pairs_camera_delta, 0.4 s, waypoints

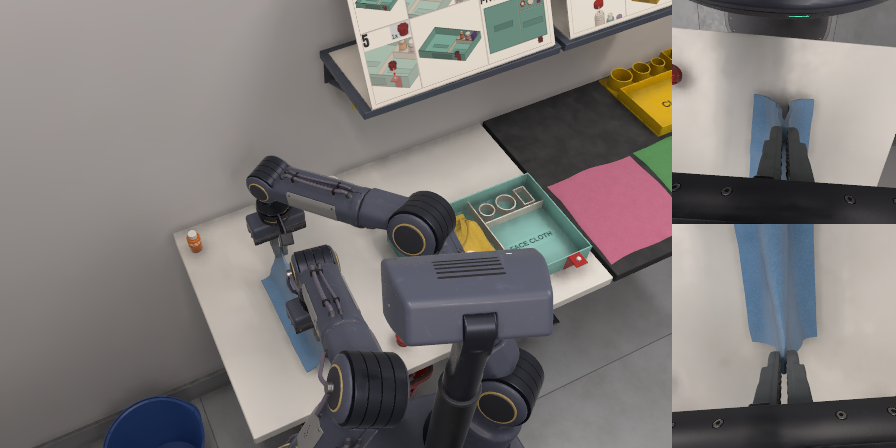R -118 55 1444, 2 62 79, -91 34 -24, 5. L -29 210 1319, 3 61 79, -91 34 -24, 4. Base. Camera 1274, -2 -62 -79

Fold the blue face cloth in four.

R: position x=-24 y=-18 z=-16 rotation rx=+0.1 ry=+0.0 rz=+0.0 grip=+2 | L: position x=-22 y=-19 z=-15 rotation rx=+0.0 ry=-0.1 rz=-0.1 grip=-1 | base forward=+0 left=+0 turn_left=+0.0
